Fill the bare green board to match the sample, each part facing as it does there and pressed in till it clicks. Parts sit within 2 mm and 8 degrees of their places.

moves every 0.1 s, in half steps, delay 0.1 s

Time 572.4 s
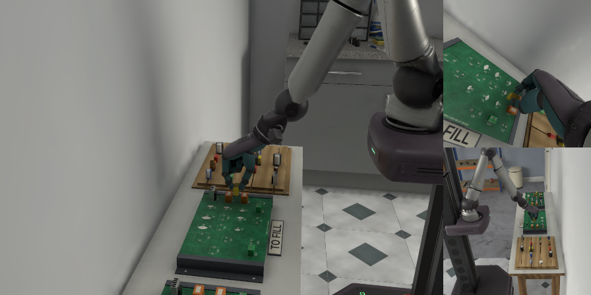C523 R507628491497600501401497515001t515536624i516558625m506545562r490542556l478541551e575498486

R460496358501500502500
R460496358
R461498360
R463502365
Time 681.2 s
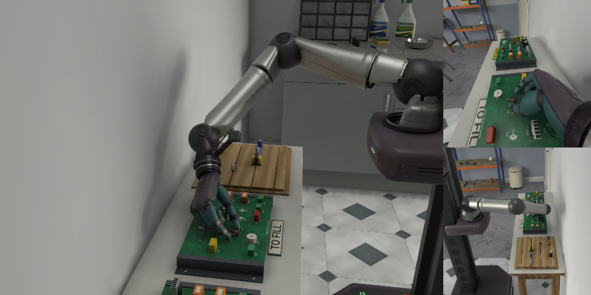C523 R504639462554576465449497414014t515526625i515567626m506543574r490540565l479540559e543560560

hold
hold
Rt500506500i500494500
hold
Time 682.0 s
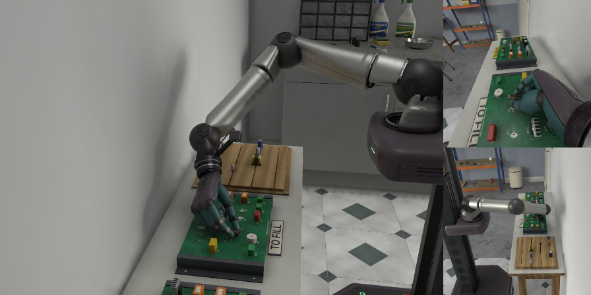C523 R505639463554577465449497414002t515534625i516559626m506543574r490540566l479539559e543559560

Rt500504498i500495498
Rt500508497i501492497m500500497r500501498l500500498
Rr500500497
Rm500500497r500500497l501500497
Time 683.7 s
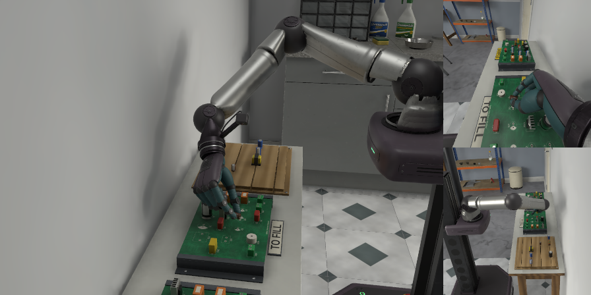C523 R506629468547583471452497412000t515535625i516557626m507545564r490542558l478541552e547550562

R525488568520484541500
R526492569518484542500
R528494569518482542500
R526496569516482543500
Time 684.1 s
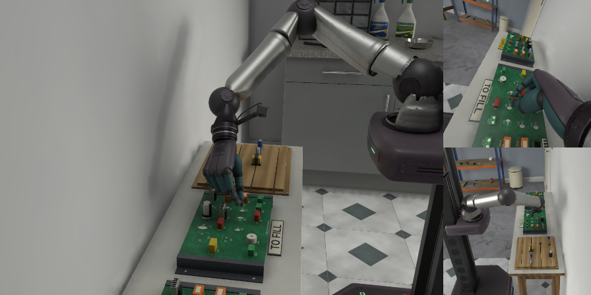C523 R508628477531593483459497409000t515535625i516557626m507545564r490542558l478541552e555539567

R525498568516482543500
R525498568515484544500
R528498569513484545500
R528498569511484545500
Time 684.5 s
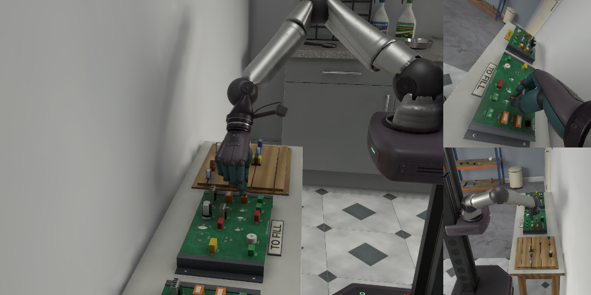C523 R512628490506600494470496405000t515535625i516557626m507545564r490542558l478541552e565531573

R528500571511484545500
R526500569511484545500
R526500569509484546500
R526500569508484544500
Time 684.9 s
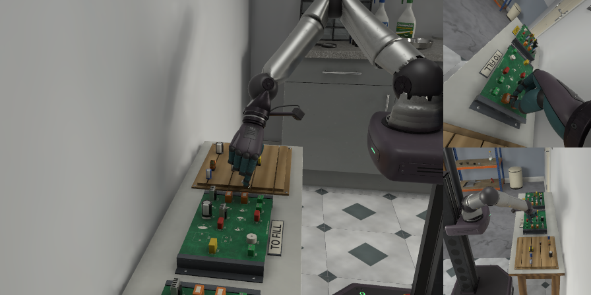C523 R515628502480598500480496402000t515535625i516557626m507545564r490542558l478541552e578529580

R527502571506484545500
R527502571505484546500
R527504571505484546500
R526504569503484547500
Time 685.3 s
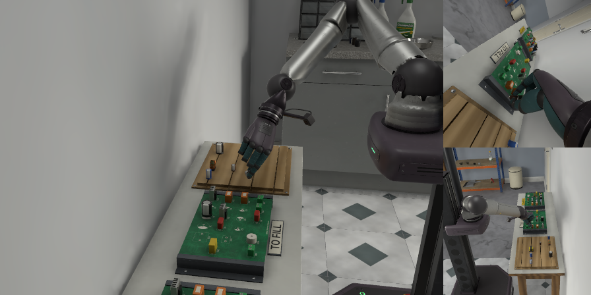C523 R518628513456590500490495401000t515535625i516557626m507545564r490542558l478541552e594534590

R524508570503484547500
R525512572501484548500
R523524568502484545500
R519540559500486541500
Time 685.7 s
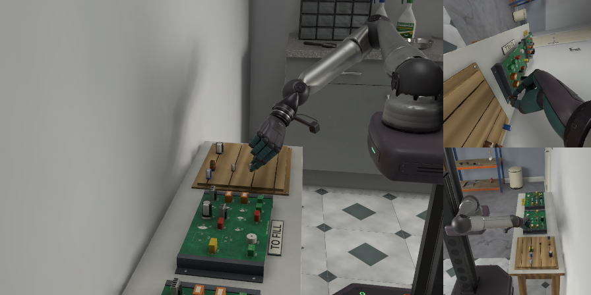C523 R521629525435576496501495400000t515535625i516557626m507545564r490542558l478541552e617554599

R515550544500490530500e601658482
R509550526
R505540511
hold
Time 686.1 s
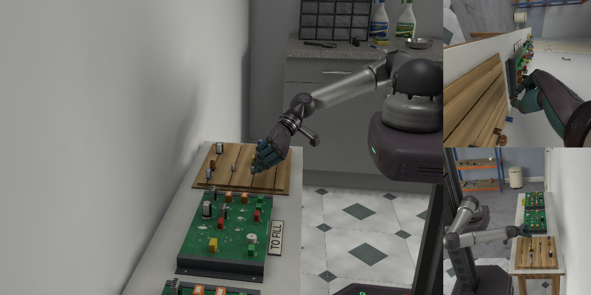C523 R523636532424564492507495400000t515535625i516557626m507545564r490542558l478541552e636580598

R500512500
R501504497500500500500
R501502497
hold
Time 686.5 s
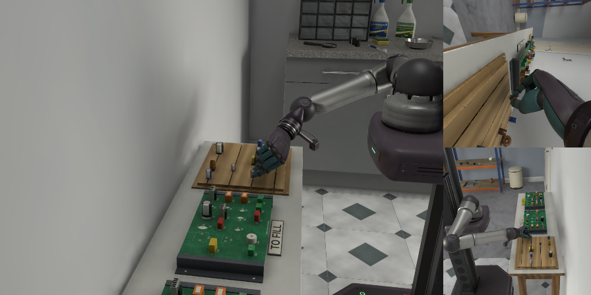C523 R523638532423564492507496400000t515535625i516557626m507545564r490542558l478541552e637583597

hold
hold
hold
R499500498
Rt502508497i501494498r500501499
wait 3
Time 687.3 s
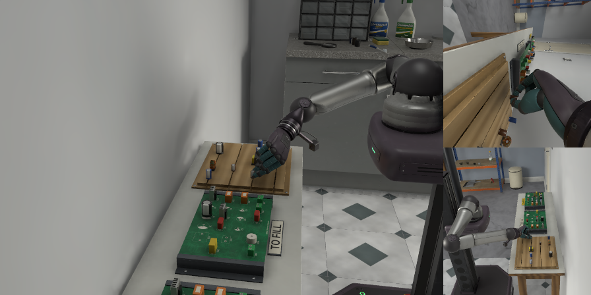C523 R523638532423564492507496400000t516536624i516557626m507545564r490542557l478541552e636583597

R501502497
R501506497
R501508497
R499510498
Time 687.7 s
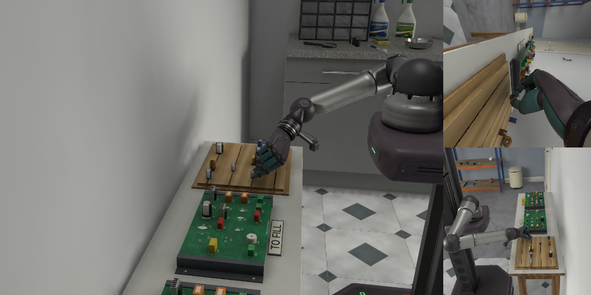C523 R523639532423564492507496400000t516536624i516558626m507545564r490542557l478541552e636583597

R500508500
R500506500t500507498i501492497
R502504499
hold
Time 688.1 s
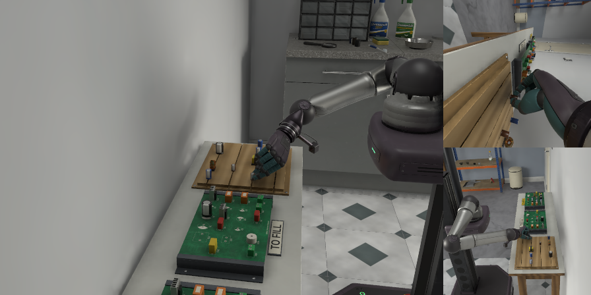C523 R523640532423564492507496400000t515536624i516558626m507545564r490542557l478541552e636584597

hold
hold
R500498500
R500494500
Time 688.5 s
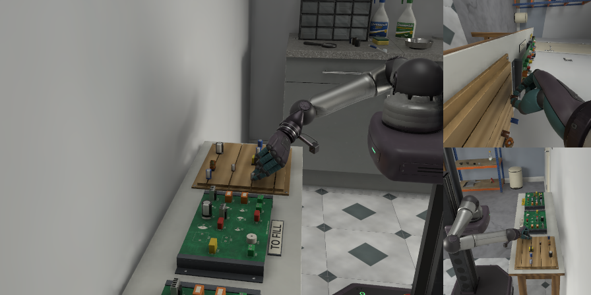C523 R523640532423564492507496400000t515536624i516558625m507545564r490542557l478541552e636584597

R500492500
R499488498
hold
R499492498
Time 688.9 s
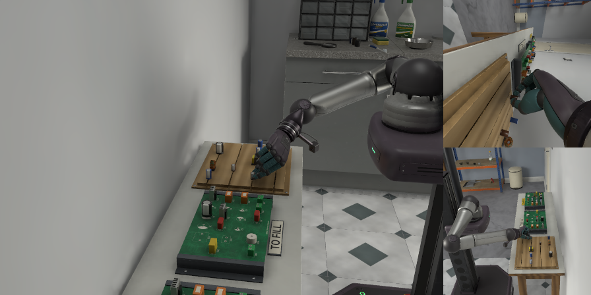C523 R523639532423564492507496400000t515536624i516557625m507545564r490542557l478541552e636584597

hold
hold
hold
R502502499499500503500
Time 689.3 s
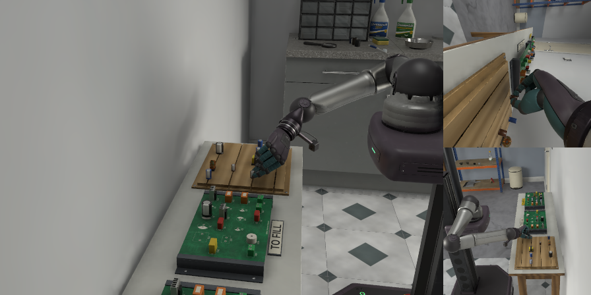C523 R522639532423564492507496400000t515536624i516557625m507545564r490542557l478541552e636583597

R500506500
R500508500
R500510500
R500508500
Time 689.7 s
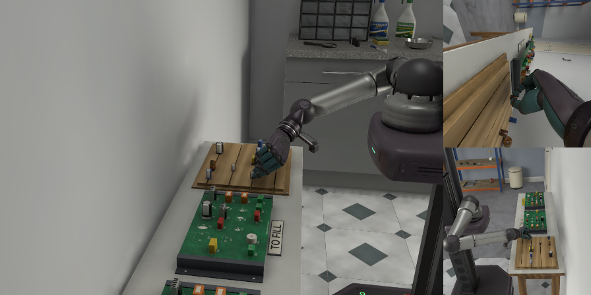C523 R522639532423563492507495400000t515536624i516557625m507545564r490542557l478541552e637585597

R500508500
hold
hold
R501500497
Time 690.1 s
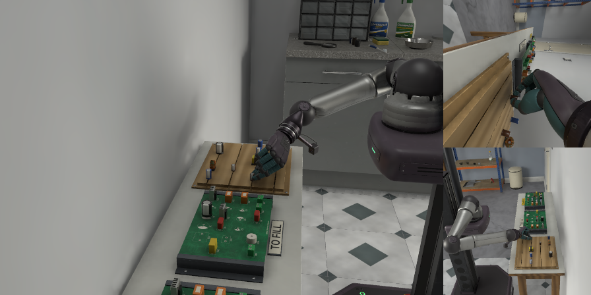C523 R522641532423563492507495400000t515536624i516557625m507545564r490542557l478541552e637586597

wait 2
R502502499
R502504499
R500506500
hold
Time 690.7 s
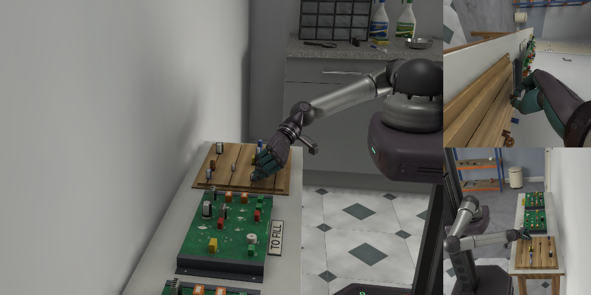C523 R522641532423563492507495400000t515536624i516557625m507545564r490542557l478541552e637586597

R499504498
hold
hold
Rt502507498i501493498
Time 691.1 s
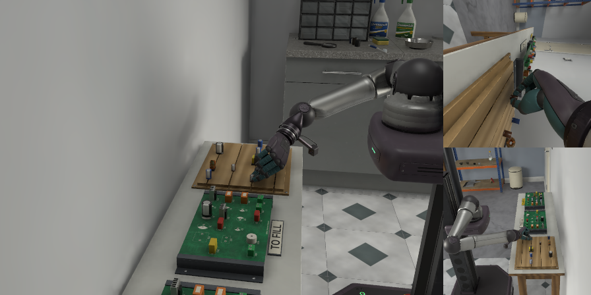C523 R522642532423563492507495400000t515536624i516557625m507545564r490542557l478541552e636587597

hold
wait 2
R502498499t502505499i501494499
Rt500502500i500498500
Rt500499500i500501500
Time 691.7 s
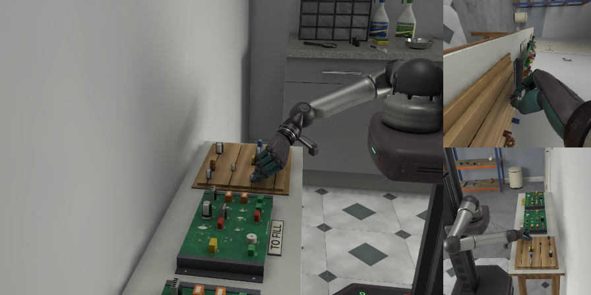C523 R522642532423563492507495400001t515536624i516558626m507545564r490542557l478541552e636587597

R500500500t500497500i500503500
Rt500495499i500505499
Rt500494500i499506499m500501503r500499504l500498502
Rt500496500m500500504l501498503
